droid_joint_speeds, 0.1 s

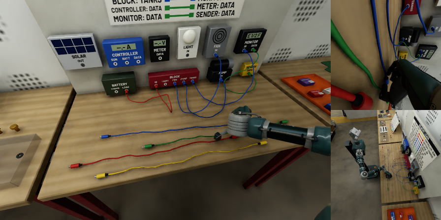R joints 75 78 -103 113 13 -78 47, 475 -486 2, -8 -77 -63, 100 -10 0, 14, tips 16 26 106, 17 68 107, 6 44 74, -10 40 66, -21 39 59. Torso joints 659. Base. Head -12 45. Camera 130 -21 523, 69 -15 -71, -21 -98 0

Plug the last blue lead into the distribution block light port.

[0.01, 0.03, 0.01, 0.03, 0.01, -0.01, -0.02, 0.87, 0.000, 0.025, 0.009, 0.000, -0.019, 0.004, 0.000, 0.000, 0.000, 0.000, 0.000, 0.000, 0.000, 0.000, 0.000, 0.000, 0.000, 0.000, 0.00, 0.00, 0.00]
